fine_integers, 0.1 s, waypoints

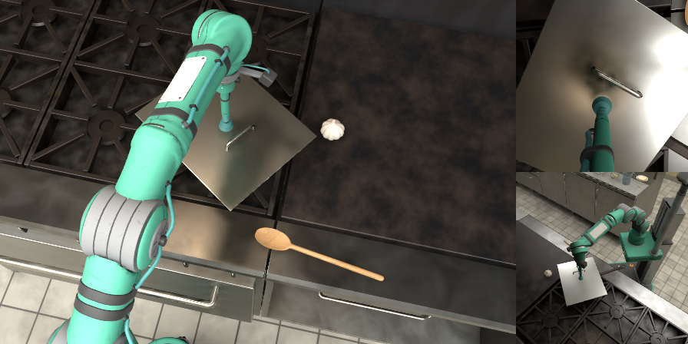R 589 421 86, -1 0 -100, -66 -76 1, 40. Camera 303 -109 1134, 25 34 -91, 84 -54 2
58904,42138,8641,29400,-10978,-147,4000

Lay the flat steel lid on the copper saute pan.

58894,42128,8648,29453,-10978,19,4000
